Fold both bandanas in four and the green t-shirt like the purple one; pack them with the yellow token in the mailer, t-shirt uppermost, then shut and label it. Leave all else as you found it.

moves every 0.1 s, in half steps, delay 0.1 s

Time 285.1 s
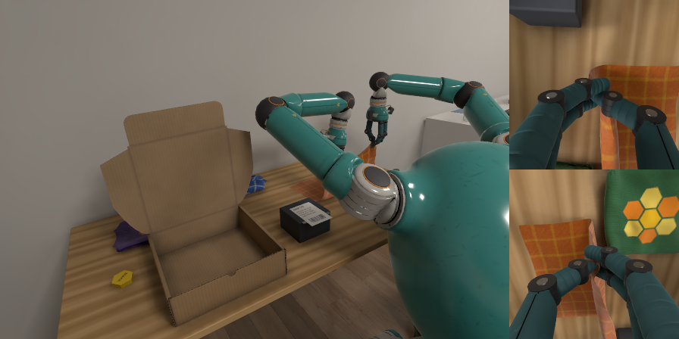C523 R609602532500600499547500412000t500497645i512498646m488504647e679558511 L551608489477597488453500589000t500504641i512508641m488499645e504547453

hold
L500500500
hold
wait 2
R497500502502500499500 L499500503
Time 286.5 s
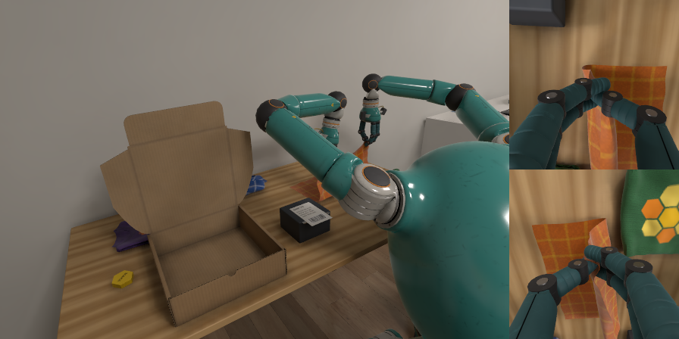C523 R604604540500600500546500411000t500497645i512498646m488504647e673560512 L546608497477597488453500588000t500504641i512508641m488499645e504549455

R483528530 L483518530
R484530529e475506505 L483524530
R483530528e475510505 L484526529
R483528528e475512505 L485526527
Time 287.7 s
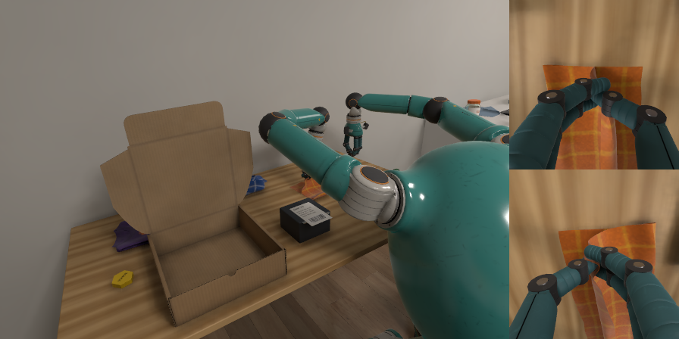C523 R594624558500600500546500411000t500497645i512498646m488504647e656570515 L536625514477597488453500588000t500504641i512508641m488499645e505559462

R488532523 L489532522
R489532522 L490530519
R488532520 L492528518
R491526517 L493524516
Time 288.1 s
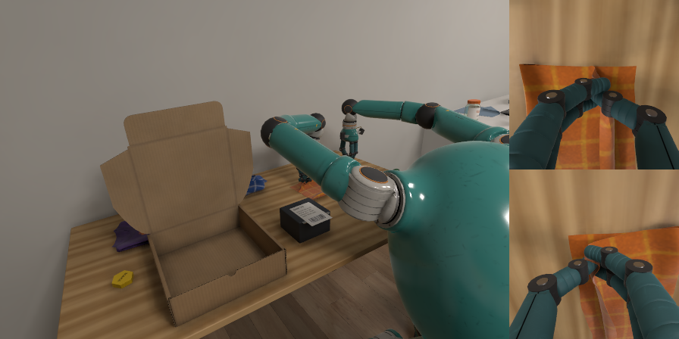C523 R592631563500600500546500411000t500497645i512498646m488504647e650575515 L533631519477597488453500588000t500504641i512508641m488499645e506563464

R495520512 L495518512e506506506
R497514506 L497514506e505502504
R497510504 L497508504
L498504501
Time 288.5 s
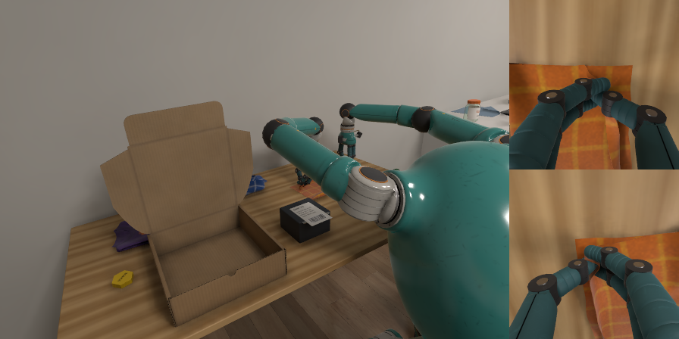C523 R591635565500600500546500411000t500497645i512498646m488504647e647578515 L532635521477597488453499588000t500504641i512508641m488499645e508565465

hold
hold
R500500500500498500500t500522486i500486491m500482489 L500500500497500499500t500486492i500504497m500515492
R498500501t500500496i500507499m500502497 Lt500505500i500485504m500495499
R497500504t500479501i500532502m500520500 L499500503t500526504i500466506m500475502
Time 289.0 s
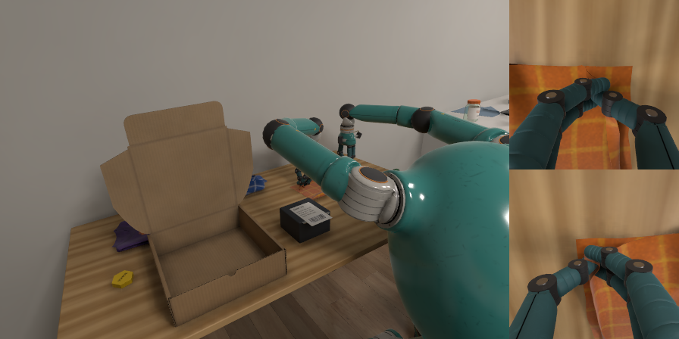C523 R590636565500600501547501412000t500497645i512498645m488504647e646578515 L532635521477597487453500588000t500504642i512507641m488499645e508566466

R497498506503500501500t500466502i500537502m500527501 L497500506t500534504i500462505m500469501
R495498507t500464502i500534501m500527501 L496500509t500534505m500472501
R496498509503500501500t500480500i500518499m500520500 L496500509t500517501i500478501m500481500
R496500509504500503500t500493499i500507499m500511499 L495500507503500501500t500506500i500488500m500490500
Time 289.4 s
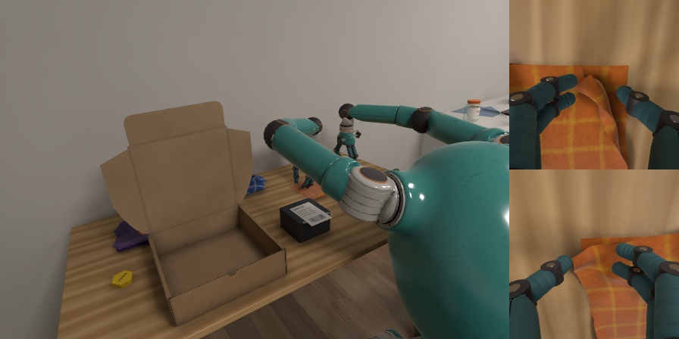C523 R590636566499600502547502412052t500463646i512535647m488531647e645578515 L532635523477597487453501588050t500537646i512471647m488469647e509566466

R496500509504500503500 L495500507t500501500
R497500506503500501500t500501500m500501500 L495500507m500499500
R495500507504500503500 L496500509
R496500509504500503500 L496500509
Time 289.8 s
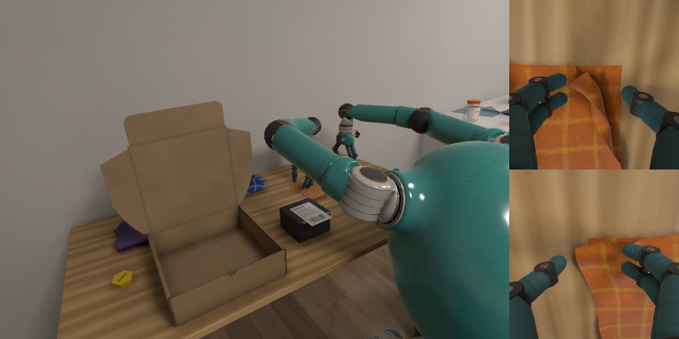C523 R589636568498600504547505412060t500460645i512538647m488538647e644578515 L530635524477597488453500588060t500540646i512462647m488462647e509566467

R496500509503500501500 L496500509
R495498507503500501500 L497500506501500502500
R495498507504500503500 L495500507
R496498509504500503500 L496500509
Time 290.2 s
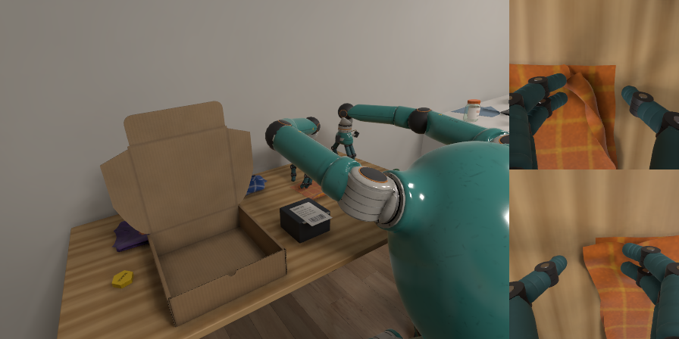C523 R588635570497600507547507412060t500461645i512538647m488538647e643578514 L529635526476597489453499588060t500540646i512462647m488462647e510567467

R496500509504500503500 L496500509502500499500
R493500508504500503500 L497500506
R495500507503500501500 L495500507
R495500507503500501500 L496500509501500502500
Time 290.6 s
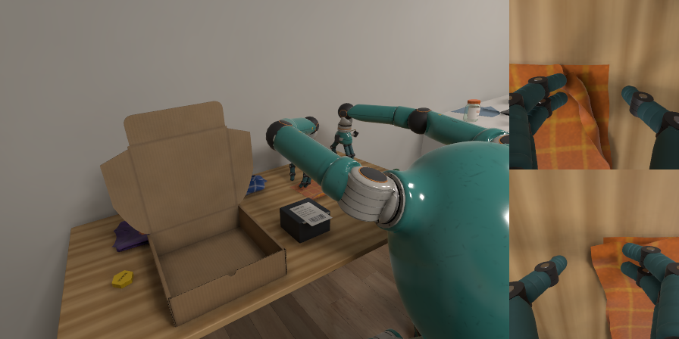C523 R587635572495599509547511412060t500461645i512538647m488538647e643579514 L529635528477597489453498588060t500540646i512462647m488462647e510567468

R496500509504500503500 L496500509
R496498509504500503500 L495500507
R496498509504500503500 L495500507
R495494507503500501500 L496492509
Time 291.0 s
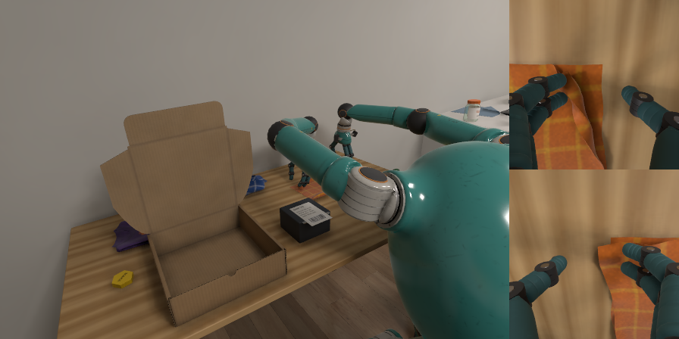C523 R586635574494599512547513413060t500461645i512538647m488538647e642579514 L528635530476597490453498588060t500540646i512462647m488462647e511568469

R495490507 L496484509503502501500
R495482507503500501500 L498478508
R497476504 L497474504503500501500
R501462502503500501500 L500462500503500501500
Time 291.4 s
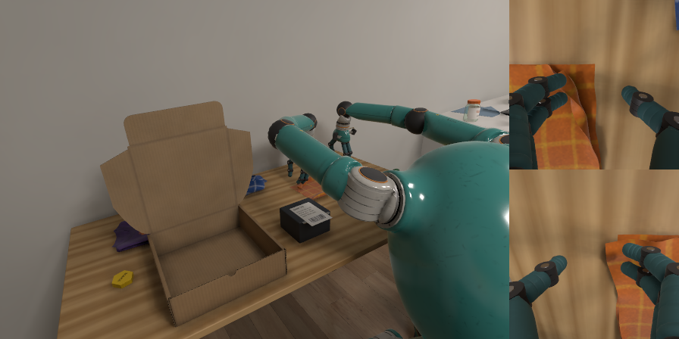C523 R585632576493599513547515413060t500461645i512538647m488538647e639578513 L527632531476597491454496589060t500540646i512462647m488462647e512567469

R503448496504500503500e514464501 L501450497504500503500
R506438490504500503500 L504440491504500503500
R509434483504500503500 L508434486504500503500
R510438481504500503500 L509434483504500503500
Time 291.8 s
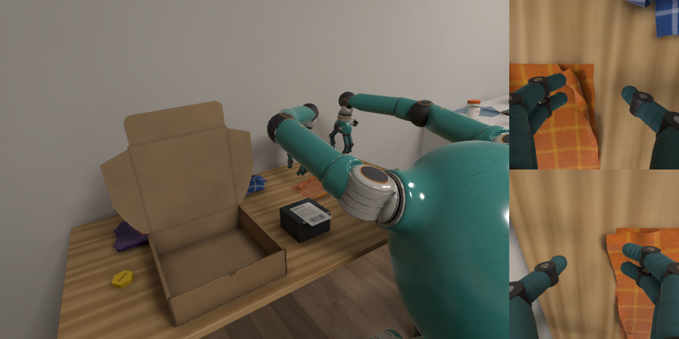C523 R585621574492598516546518413060t500461645i512538647m488538647e642572513 L527621530474596494454493588060t500540646i512462647m488462647e512561467

R511442483505500502500 L509440483504502503500
R510454485 L506454483504500503500
R507466487501500502500 L507468487
R502484492 L505482493
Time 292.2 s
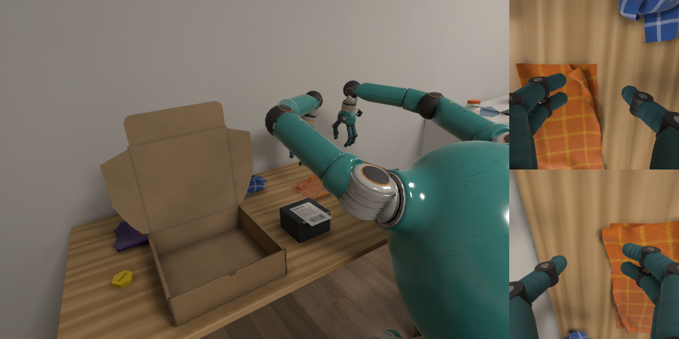C523 R587609571491598519546521414060t500461645i512538647m488538647e649565513 L529609527473596497454490588060t500540646i512462647m488462647e510555463

R501494497
hold
hold
hold
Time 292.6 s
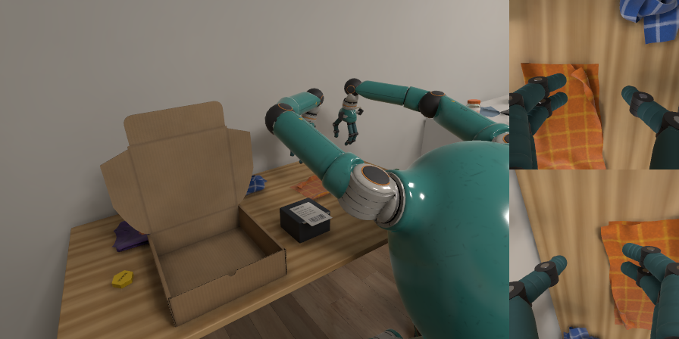C523 R588608570490598519546521414060t500461645i512538647m488538647e651564513 L530607526473596497454490588060t500540646i512462647m488462647e510554463

hold
L500500500503498501500
L500502500504496500500
L502502499507492501500
L503504498510488501500
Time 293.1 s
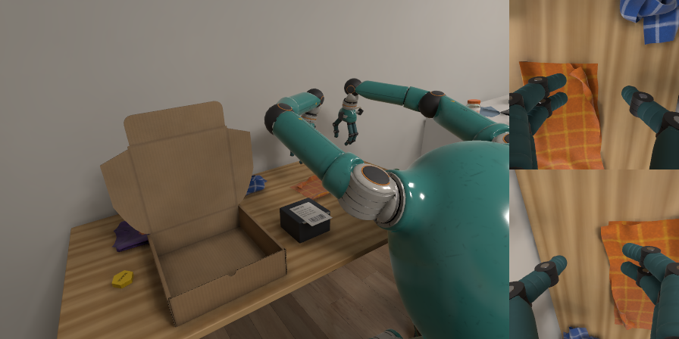C523 R588608570490598519546521414060t500461645i512538647m488538647e651564513 L530608526473596498452488587060t500540646i512462647m488462647e510554462

L505506497512484500500
L505510497513480499500
L503512498516480500500
L503516501516480500500e491494489
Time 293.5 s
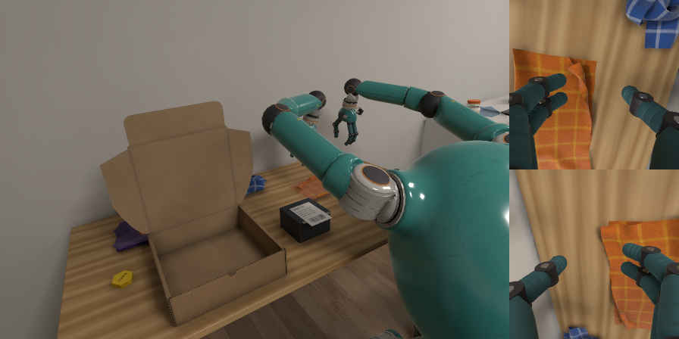C523 R588608570490598519546521414060t500461645i512538647m488538647e651564513 L531609526472596504442480579060t500540646i512462647m488462647e508553461

L504520500516480500500
L503522498516480500500
L502524499515480498500
L502528499513480499500
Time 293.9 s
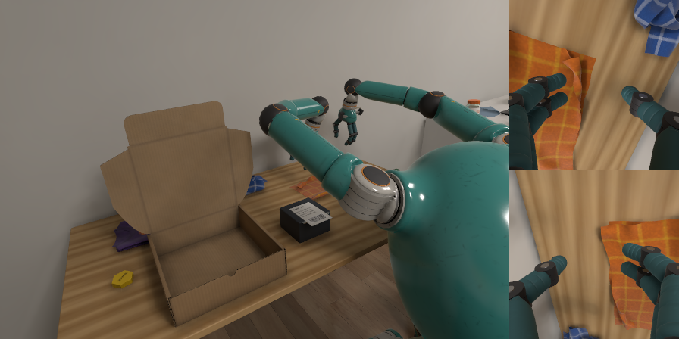C523 R588608570490598519546521414060t500461645i512538647m488538647e651564513 L531614526470595511431471566060t500540646i512462647m488462647e506553459

L503530501514482501500
L504532500516482500500
L502536499514482501500
L500540500513486502500
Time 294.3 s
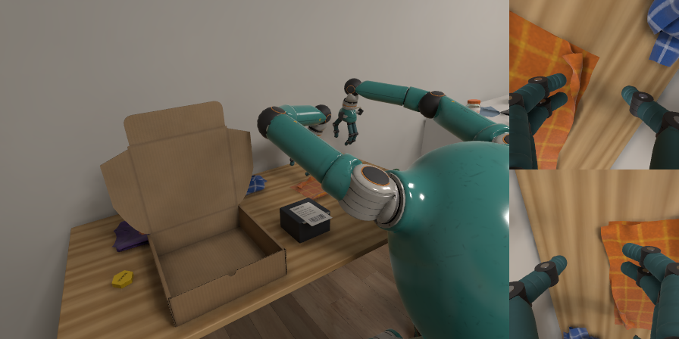C523 R588608570490598519546521414060t500461645i512538647m488538647e651564513 L532620526468593517422464552060t500540646i512462647m488462647e505555459

L501548502509494504500
L502554499506498506500
L503542501
L500526500501500502500
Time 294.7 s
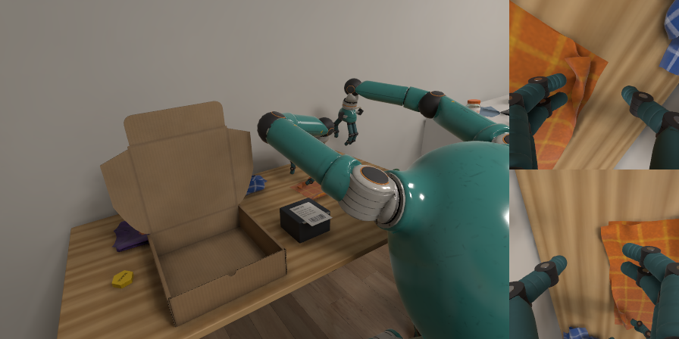C523 R588608570490598519546521414060t500461645i512538647m488538647e651564513 L532631526464591521421458546060t500540646i512462647m488462647e504559460

L498512501501500502500
R500500500 L500504500
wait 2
L498500501
L497500502
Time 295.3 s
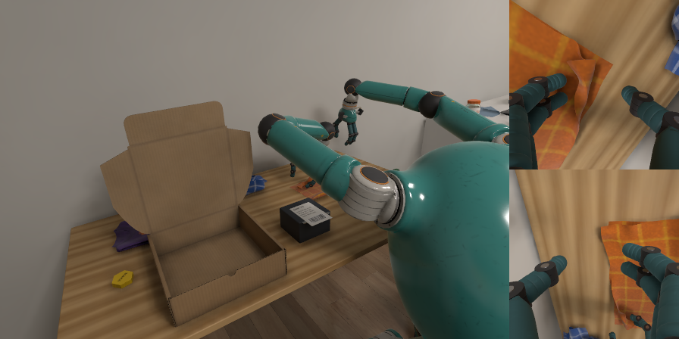C523 R588608570490598519546521414060t500461645i512538647m488538647e651564513 L532633526463591521422457546060t500540646i512462647m488462647e505560461

L493502504
L490502506
L485502506
L482500508
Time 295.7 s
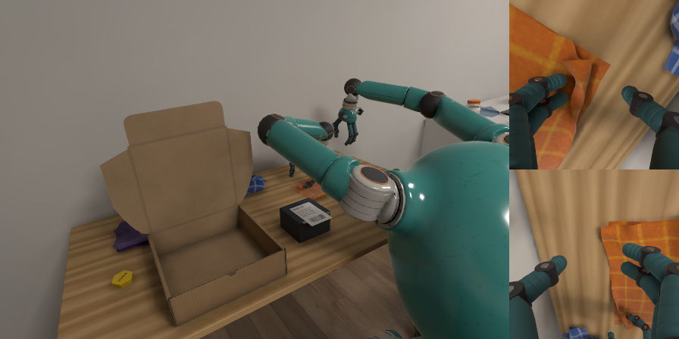C523 R588608570490598519546521414060t500461645i512538647m488538647e651564513 L531633527463591521422457546060t500540646i512462647m488462647e504561461

L478498510
L479496512
L481492511
L481486511
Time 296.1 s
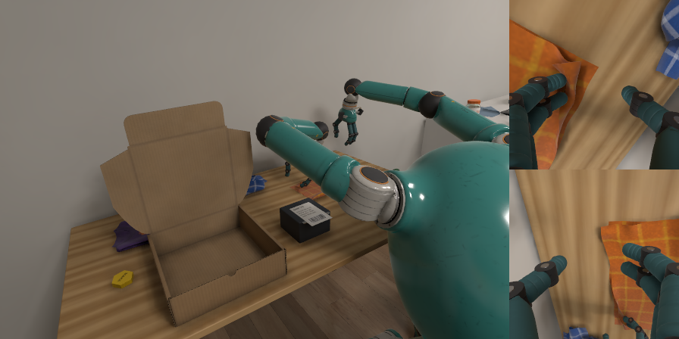C523 R588608570490598519546521414060t500461645i512538647m488538647e651564513 L526633529463591521422458546060t500540646i512462647m488462647e503561460

L481486511
L480490513501500502500
L480496513502500503500e503496501
L480502513502500503500e503496501
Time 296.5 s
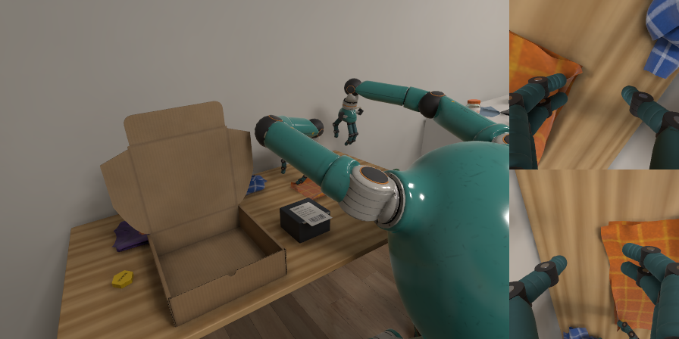C523 R588608570490598519546521414060t500461645i512538647m488538647e651564513 L522630532463590522422457546060t500540646i512462647m488462647e502561460

L480506513502500503500
L482512512502500503500
L483514511502500503500
L487508510502500503500
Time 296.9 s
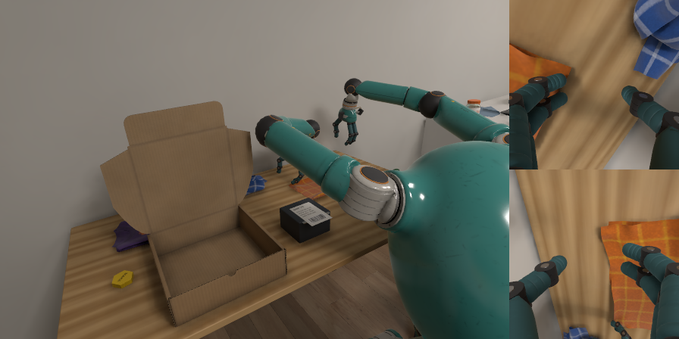C523 R588608570490598519546521414060t500461645i512538647m488538647e651564513 L518632534461589523423455545060t500540646i512462647m488462647e503561460

L492494507502500503500
L496480505504500503500
L499472503
L502468499
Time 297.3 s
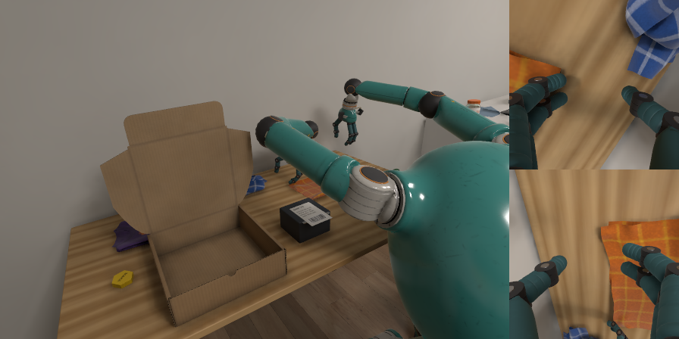C523 R588608570490598519546521414060t500461645i512538647m488538647e651564513 L516631536459588524424452544060t500540646i512462647m488462647e503561460

L504466500
L507464501
L507468501
L506474499
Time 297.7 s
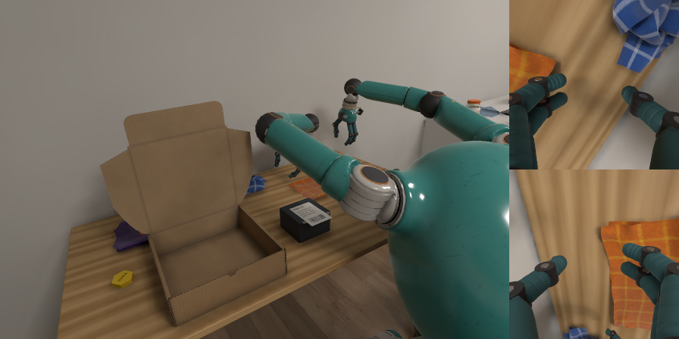C523 R588608570490598519546521414060t500461645i512538647m488538647e651564513 L516623536459588525424452544060t500540646i512462647m488462647e503558459

L504482500
L503488501
hold
L500498500
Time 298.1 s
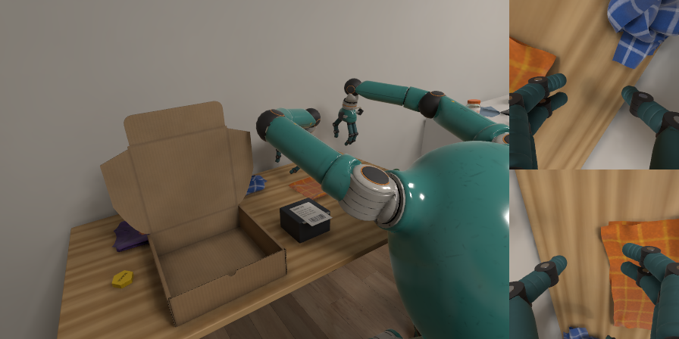C523 R588608570490598519546521414060t500461645i512538647m488538647e651564513 L517619536459588525424452544060t500540646i512462647m488462647e504557459

hold
hold
R501500497t500508500i500492500m500491500 L500500500498502501500t500492500i500508500m500508500
R503502496500504500500t500512500i500488500m500488500 L503500501498504501500t500488500i500512500m500512500
R504502491500508500500t500511500i500488500m500489500 L505500502496508500500t500491500i500508500m500507500
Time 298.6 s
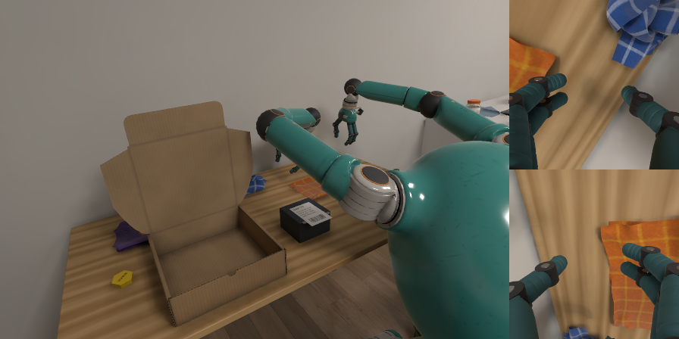C523 R588608570490598519546521414057t500463646i512537647m488536647e651564513 L517619536459588524425452545057t500538646i512464647m488464647e504556459

R507502487498510501500t500507499i500495499m500494499 L506500503494512501500t500492498i500506499m500507499
R508504482497512502500t500503500i500498500m500497500e519492501 L508500502493516499500t500496500i500503500m500504500
R508506477497516502500t500507498i500495499m500494498 L511500503490522499500t500491498i500507499m500507499
R507504471497520502500t500515495i500488497m500488497 L514498504488526500500t500482494i500514496m500513496
